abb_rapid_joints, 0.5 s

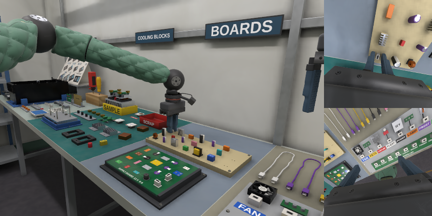R joints 106 27 -87 98 -75 98 -107, 740 8 231, 0 0 -100, 0 -100 0, 110. L joints -49 120 34 92 109 -71 -54, 777 583 19, 0 0 -100, -96 -29 1, 19. Torso joints 467. Camera 332 -116 308, 48 85 -23, 87 -49 1
T_ROB_R: MoveAbsJ [106.1,27.1,-86.7,98.3,-74.6,98.1,-107.3], vmax, fine, tool0;
T_ROB_R: g_MoveTo 110.0;
T_ROB_L: MoveAbsJ [-49.3,119.6,33.9,92.2,109.0,-70.8,-54.2], vmax, fine, tool0;
T_ROB_L: g_MoveTo 18.8;
Set_torso [466.8];

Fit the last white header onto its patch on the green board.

T_ROB_L: MoveAbsJ [-48.6,119.6,34.0,92.2,109.2,-71.6,-54.2], vmax, fine, tool0;
T_ROB_L: g_MoveTo 0.0;
